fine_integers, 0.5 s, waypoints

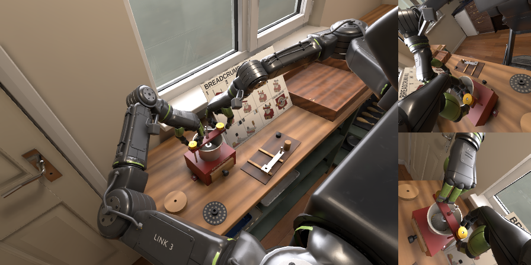R 494 -61 177, 0 -1 -100, 88 48 -1, 33, tips 15 22 124, 23 71 125, 6 70 125, -10 40 60, -22 40 54. L 498 64 178, 1 -1 -100, 45 89 0, 15, tips 9 -33 123, 25 -66 126, 5 -60 125, -11 -43 56, -22 -42 51. Base. Camera 63 296 682, 62 -38 -69, -62 -77 -13
49367,-6084,17689,16001,27007,-143,3335,1455,2200,12397,2311,7062,12479,599,7009,12511,-1004,4038,6029,-2201,3979,5424,49788,6409,17755,7221,30452,-76,1531,950,-3274,12310,2491,-6620,12573,543,-5988,12478,-1051,-4263,5571,-2204,-4182,5098,0,0,0

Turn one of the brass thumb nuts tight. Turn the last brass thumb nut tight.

49382,-6060,17655,9697,29874,-72,708,1467,3179,12427,2410,6394,12584,634,6350,12547,-1014,4044,6597,-2098,3886,5967,49720,6424,17721,7550,30439,-20,0,1560,-4789,11865,2188,-5391,12244,602,-5306,12074,-1024,-4248,5550,-2160,-4186,5118,-80,82,2
